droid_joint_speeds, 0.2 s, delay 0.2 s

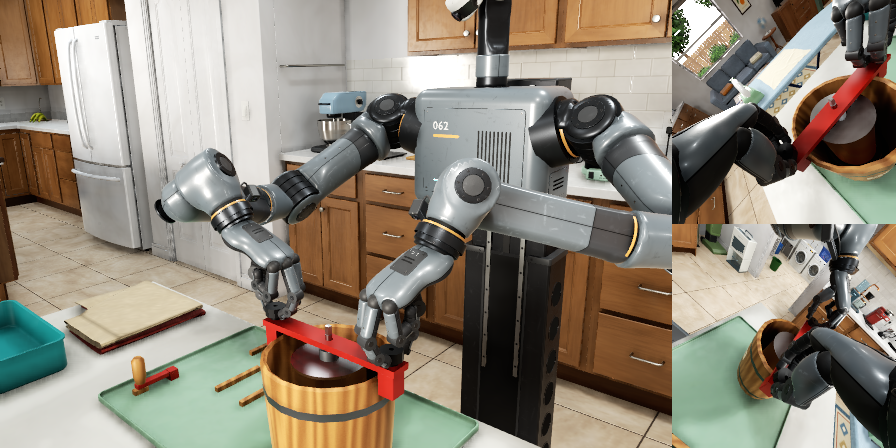R joints 50 27 -19 63 -104 96 108, 595 -79 235, -1 0 -100, -11 99 0, 21, tips 18 29 123, 25 65 124, 6 68 124, -13 42 57. L joints 39 51 -37 114 45 -75 37, 605 143 236, -1 -1 -100, -95 31 1, 22, tips 17 -28 123, 25 -67 125, 6 -66 124, -13 -42 57. Torso joints 717. Camera 1135 516 576, -73 -63 -26, -65 76 -3

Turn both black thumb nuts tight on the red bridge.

[-0.35, 0.08, 0.14, 0.73, -0.58, -0.39, 1.36, 0.93, 0.000, 0.000, 0.000, 0.000, 0.000, 0.000, 0.000, 0.000, 0.000, 0.000, 0.000, 0.000, 0.19, 0.03, 0.09, -0.37, 1.07, 0.04, -1.60, 0.92, 0.000, 0.000, 0.000, 0.000, 0.000, 0.000, 0.000, 0.000, 0.000, 0.000, 0.000, 0.000, -0.001]
